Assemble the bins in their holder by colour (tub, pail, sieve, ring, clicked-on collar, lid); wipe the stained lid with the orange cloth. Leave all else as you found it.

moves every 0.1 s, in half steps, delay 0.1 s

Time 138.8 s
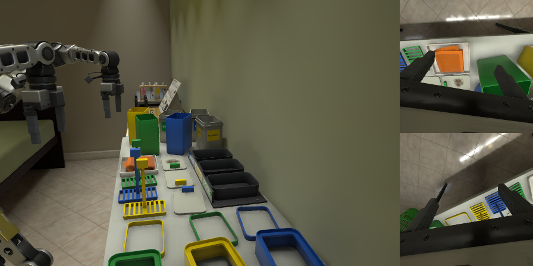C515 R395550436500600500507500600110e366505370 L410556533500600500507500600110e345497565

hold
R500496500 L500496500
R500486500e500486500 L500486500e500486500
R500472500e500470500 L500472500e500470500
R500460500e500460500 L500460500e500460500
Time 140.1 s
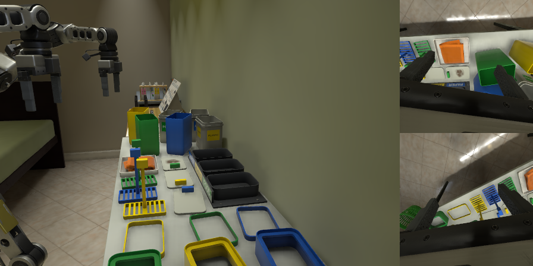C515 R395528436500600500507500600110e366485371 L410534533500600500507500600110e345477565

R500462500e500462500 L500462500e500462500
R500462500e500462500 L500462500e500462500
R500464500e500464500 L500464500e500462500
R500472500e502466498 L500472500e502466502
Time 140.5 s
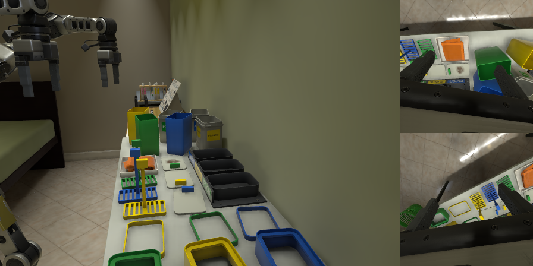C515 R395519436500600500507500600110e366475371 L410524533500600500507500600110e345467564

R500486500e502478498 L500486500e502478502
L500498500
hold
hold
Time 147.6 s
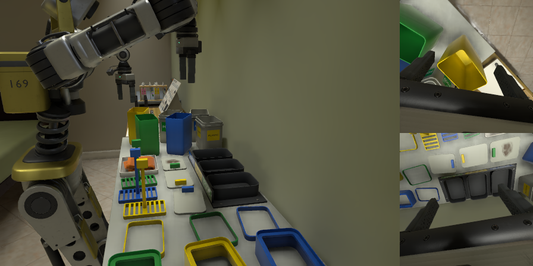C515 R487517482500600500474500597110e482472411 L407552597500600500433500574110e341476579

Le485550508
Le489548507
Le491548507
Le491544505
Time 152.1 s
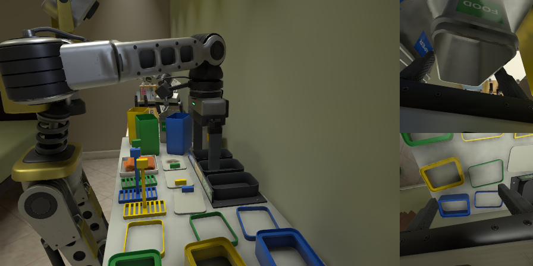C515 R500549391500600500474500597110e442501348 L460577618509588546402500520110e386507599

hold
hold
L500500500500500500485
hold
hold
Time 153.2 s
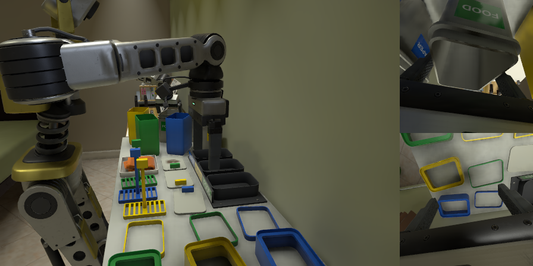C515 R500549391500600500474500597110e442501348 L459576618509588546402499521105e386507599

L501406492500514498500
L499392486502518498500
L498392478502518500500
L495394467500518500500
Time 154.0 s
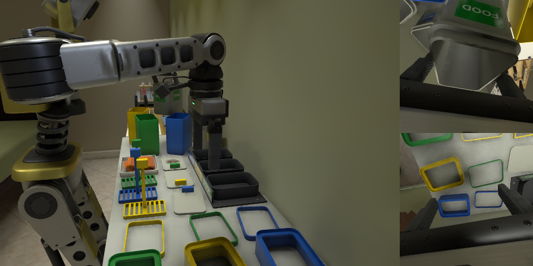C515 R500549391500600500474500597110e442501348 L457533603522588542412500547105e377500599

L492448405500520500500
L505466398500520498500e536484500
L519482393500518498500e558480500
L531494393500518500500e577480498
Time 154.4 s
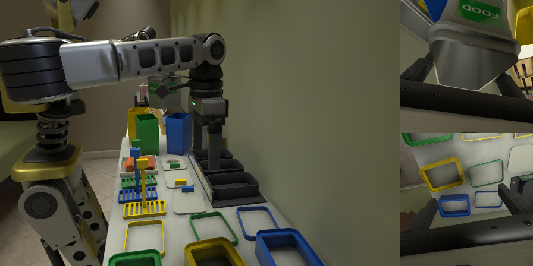C515 R500549390500600500474500597110e442501348 L458526581528588538419500559105e385497599

L537504393500520500500e585482493
L543510396500520500500
L547512398500520500500
L551516401500520500500
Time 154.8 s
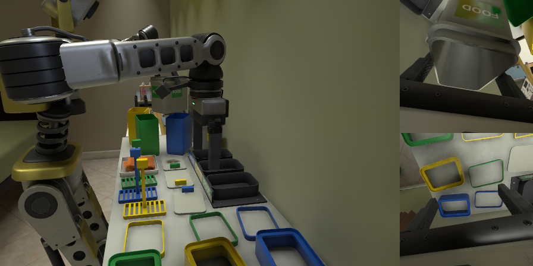C515 R500549390500600500474500597110e442500348 L467528558533588533429500571105e406494595

L552520405500520498500
L552522407500520498500e589498457
L554522407500520500500e588496447
L556524407500518500500e582500444
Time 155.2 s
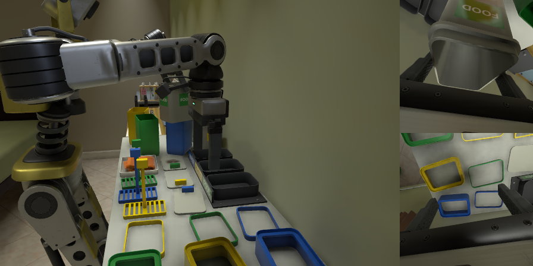C515 R500549390500600500474500597110e442500348 L477532540537588529439500579105e421494589

L558526410500520500500e575504441
L558526412500520500500
L558528412500520500500
L558528412498520498500
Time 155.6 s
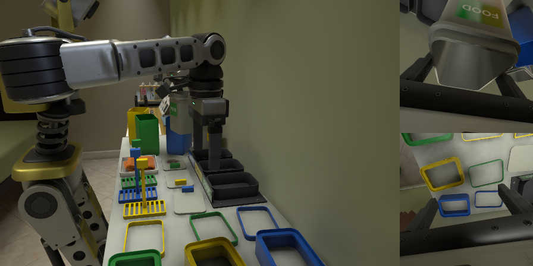C515 R500549390500600500474500597110e442500348 L491540517541589523453499588105e442496571

L558528412498520498500
L557530414500518500500e546514428
L559530414500518500500e540508426
L559530414500520498500
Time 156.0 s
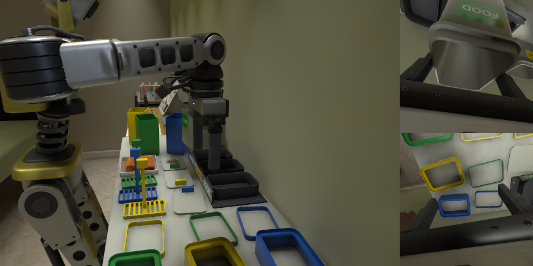C515 R500549390500600500474500597110e442500348 L503546500543589517464500593105e450499560

L557530414500520498500
L557534416500516500500
L557536417500512500500
L554538423500508498500e514522409
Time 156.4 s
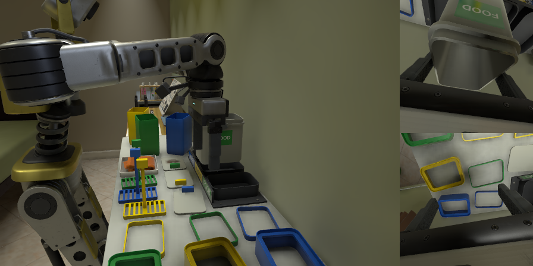C515 R500549390500600500474500597110e442501348 L517556478545589511478499597105e458505536

L547540433e507522410
L531534455e501518438
L516526478e500514464
L509510495e499504488
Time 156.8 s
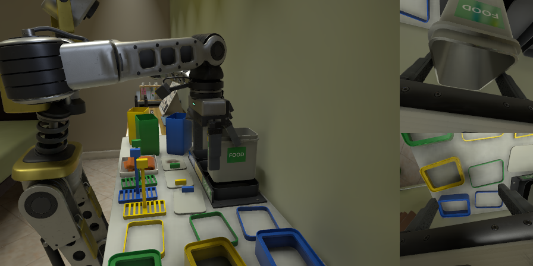C515 R500549390500600500474500597110e442500348 L524563468546588510479500598105e459508523

L502502500e500500498
hold
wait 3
L500502502
L500510502
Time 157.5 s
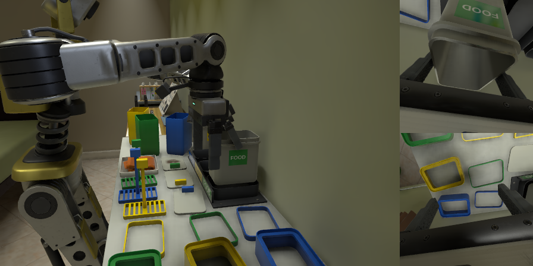C515 R500549390500600500474500597110e442501348 L524565467546588510479500598105e459509521

L498518502
L498520500
L500522500
L500522500
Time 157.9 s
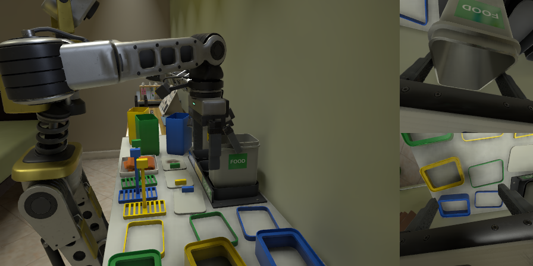C515 R500549390500600500474500597110e442501348 L524568468546588510479500598105e458511521

L498524500
L498524500
L500522500
L500516500
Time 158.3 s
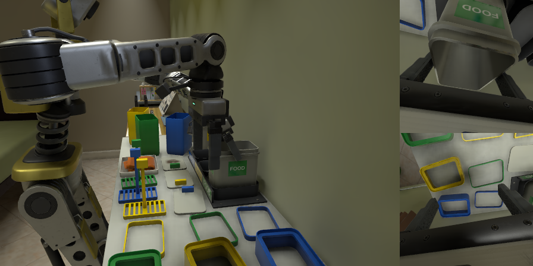C515 R500549390500600500474500597110e442501348 L524575468546588510479500598105e458515520

L498508500
hold
hold
L500506502500500502510
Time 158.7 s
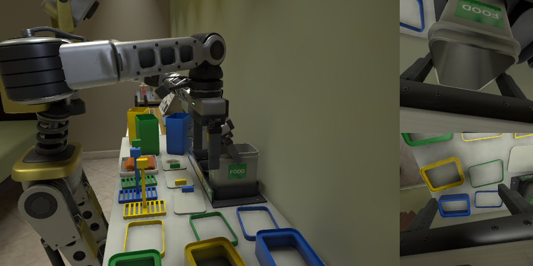C515 R500549390500600500474500597110e442501348 L524576467546588510479500598105e458516520

hold
hold
hold
hold
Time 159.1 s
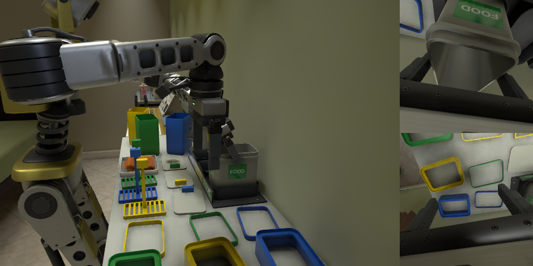C515 R500549390500600500474500597110e442501348 L524577468545589510479499598110e458516520

hold
L500484500
L500464500
L499440506500508502500e506460523
L496424518497520506500
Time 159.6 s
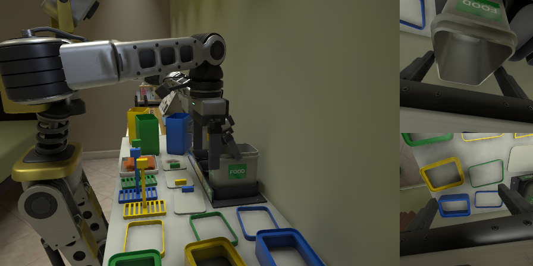C515 R500549390500600500474500597110e442501348 L524570468545589509482499598110e458512522

L493424546499528510500
L491436569499534512500
L487450583499536512500
L486464591501536512500
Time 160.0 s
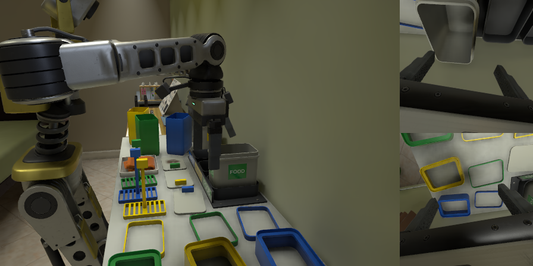C515 R500549390500600500474500597110e442501348 L523556479540592499503500600110e458506535

L486472595503536512500
L486478597503536512500e472486577
L486484597503536512500
L486490599505536511500
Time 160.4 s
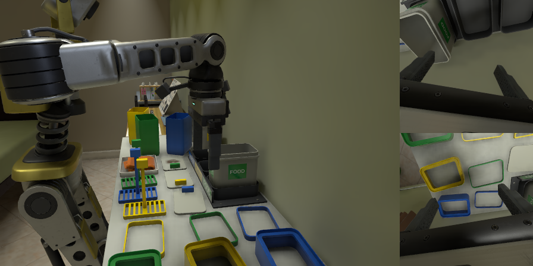C515 R500549390500600500474500597110e442501348 L519550500530595491530500595110e453503555

L485496601505536511500
L485502601507536511500
L485508601507536511500
L485512601507536511500e472500535
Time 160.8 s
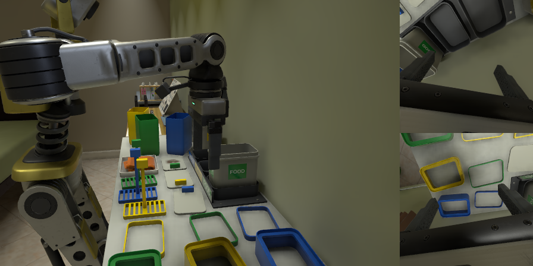C515 R500549390500600500474500597110e442501348 L516550525518598487558500582110e444503569

L485516603509536509500e477498530
L485520603509536507500e479502526
L485524601509536507500e484504520
L486528599509538507500e486502517
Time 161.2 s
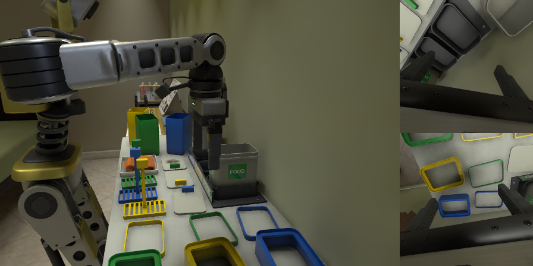C515 R500549390500600500474500597110e442501348 L513554545509599489575500566110e440503574

L486528599511538507500
L486528599511536507500
L488528597512534505500
L489526589510532503500
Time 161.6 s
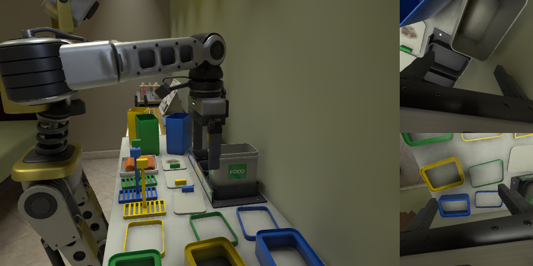C515 R500549390500600500474500597110e442501348 L510560567502600495591500542110e437505577

L491520565508524503500
L496514540506516501500
L500508518
hold
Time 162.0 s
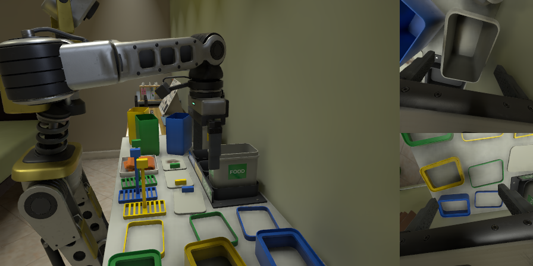C515 R500549390500600500474500597110e442501348 L508564580500600500596500527110e436506578

hold
hold
hold
L498512498
L498530496
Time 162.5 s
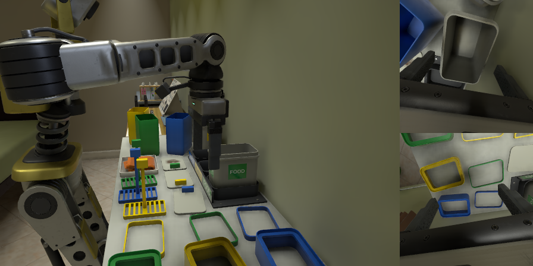C515 R500549390500600500474500597110e442501348 L508565580500600500596500527110e436507578

L498548498
L498556498
L500548498
L500532500
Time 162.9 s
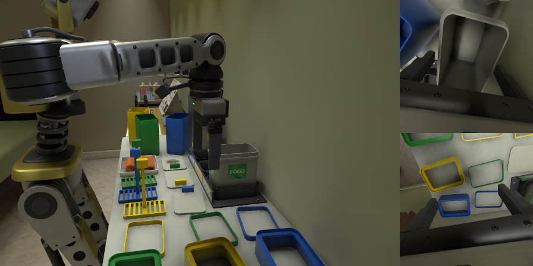C515 R500549390500600500474500597110e442501348 L508576580500600500596500527110e436512577

L500516500
hold
L500500500
hold
L500500500500500500485
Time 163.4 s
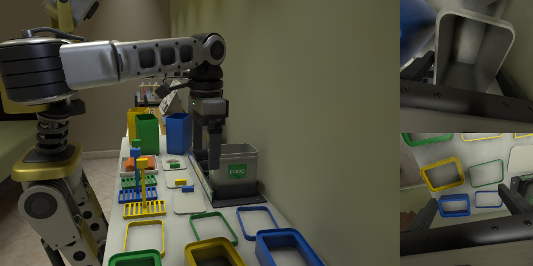C515 R500549390500600500474500597110e442501348 L508578580500600500596500527110e436513577

L500500500
hold
hold
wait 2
L500488498500498502500e502488498
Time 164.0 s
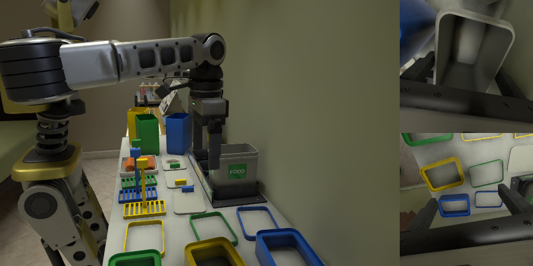C515 R500549390500600500474500597110e442501348 L508578580500600500596500527105e436513577

L501474492500492502500e502478500
L504454476500482498500e497476506
L502442460500472498500
L503438452500466500500
